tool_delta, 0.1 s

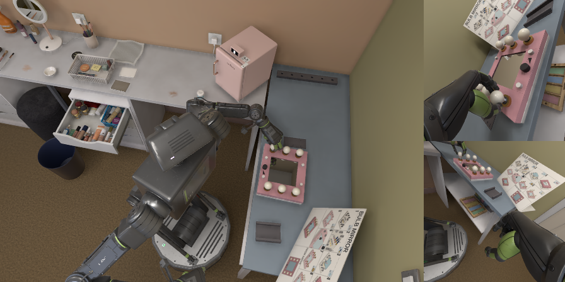R -70 1321 134, -4 96 27, 96 -4 28, 26, tips 15 18 124, 15 75 126, 6 43 74, -10 40 66, -21 39 59. L 316 1350 732, 27 96 0, -62 17 77, 29, tips 14 -25 124, 24 -68 125, 6 -69 125, -10 -43 56, -22 -42 51. Base. Camera 1441, 0 87 49, 100 0 0

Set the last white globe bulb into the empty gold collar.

R500500500500500500499t500500500i500500500m500500500r500500500l499500500 L499502502505505527485t500489498i500503499m500508498r500501501l500500500 B500500500
